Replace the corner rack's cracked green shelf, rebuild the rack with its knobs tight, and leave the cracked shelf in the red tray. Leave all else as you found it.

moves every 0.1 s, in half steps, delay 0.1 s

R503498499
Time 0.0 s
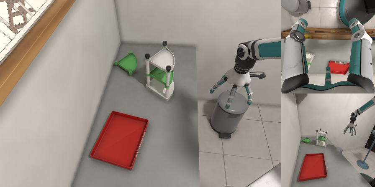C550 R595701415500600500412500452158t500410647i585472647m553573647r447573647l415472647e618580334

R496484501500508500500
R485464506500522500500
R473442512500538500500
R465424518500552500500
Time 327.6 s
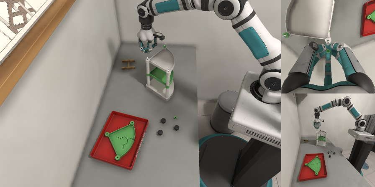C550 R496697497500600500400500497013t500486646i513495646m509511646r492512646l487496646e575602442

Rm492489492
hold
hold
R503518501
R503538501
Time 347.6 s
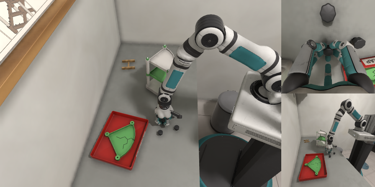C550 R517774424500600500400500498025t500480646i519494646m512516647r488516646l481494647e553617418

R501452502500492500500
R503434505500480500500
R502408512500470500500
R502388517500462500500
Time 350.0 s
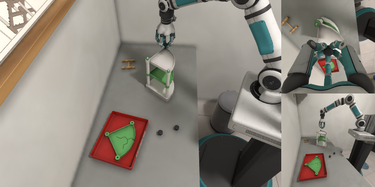C550 R523697511500600499508499400024t500480646i519494646m512516646r488516646l481494646e588594445

R505498561501478502500
R504496541503486501500
R501496520t500508496i491502496m493490494r506493496l511505494
R503498505t500506497i493502497m494492496r505495497l509504496
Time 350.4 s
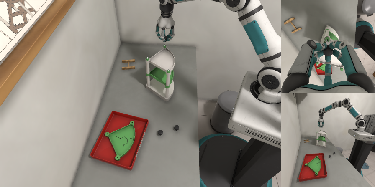C550 R524697526500600499525499403024t500480646i519493646m512516646r488516646l481494646e586601453

Rl509504495
Rm493492495
Rr504493496
hold
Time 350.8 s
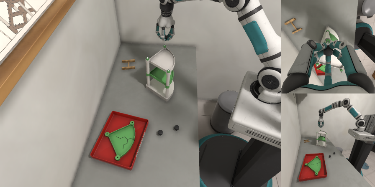C550 R524697526500600500525500403025t500480646i519493646m513516647r488517646l481494646e586601453

hold
hold
hold
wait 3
R500514500
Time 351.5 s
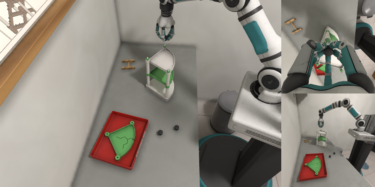C550 R524697526500600500525500403025t500480646i519493646m512517646r488517646l481494646e586601453

R500530500
R500532500
R502524499
R502516499
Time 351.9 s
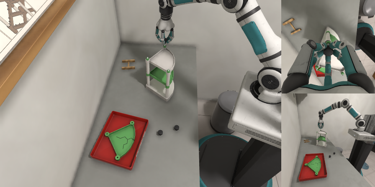C550 R523703527500600500525500403025t500480646i519493646m512517646r488517646l481494646e585603454

R502510499r504494497l509503496
R502506499
R502506499
hold
